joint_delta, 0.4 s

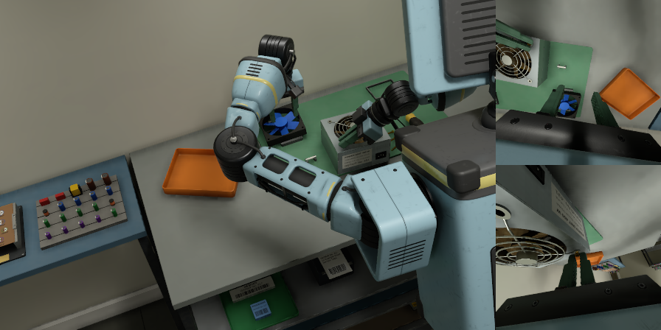R joints 109 10 -100 94 67 -37 25, 500 149 118, 26 65 -71, -93 36 -1, 8. L joints 115 45 -81 85 -89 101 -142, 561 295 221, 0 -1 -100, 3 100 -1, 52. Torso joints 440. Base. Camera -572 575 1235, 69 -10 -71, -26 -96 -13

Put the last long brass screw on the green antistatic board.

R505500498466635521320498 B500500500
